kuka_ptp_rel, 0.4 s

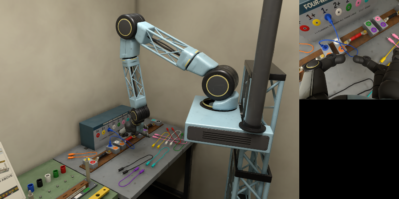R joints 11 59 -5 130 25 -45 107, 580 -246 123, 42 -47 -78, -78 -62 -5, 20, tips 0 -22 158, 30 124 157, 0 21 160, -30 124 157. Torso joints 737. Base. Camera 78 1042 832, 26 -91 -32, -96 -28 1

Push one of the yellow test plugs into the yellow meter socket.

PTP_REL {A1 14.71, A2 -5.35, A3 4.49, A4 -5.50, A5 -7.07, A6 28.66, A7 1.65}
GRIP(19.5)
